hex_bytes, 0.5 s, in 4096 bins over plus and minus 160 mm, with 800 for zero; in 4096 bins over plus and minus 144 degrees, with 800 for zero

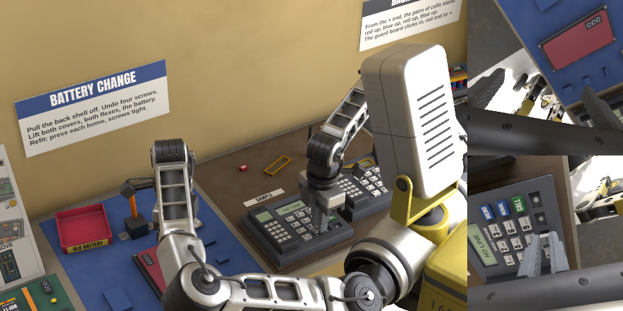R 175 1176 1302, 0 100 0, 49 0 -87, 13. L -127 1049 1116, 0 100 0, 23 0 97, 110. Base. Camera 1235, -1 60 80, 100 1 0

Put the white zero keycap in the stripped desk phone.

8028078538007FD7F8FFF800800800800800800000800800800
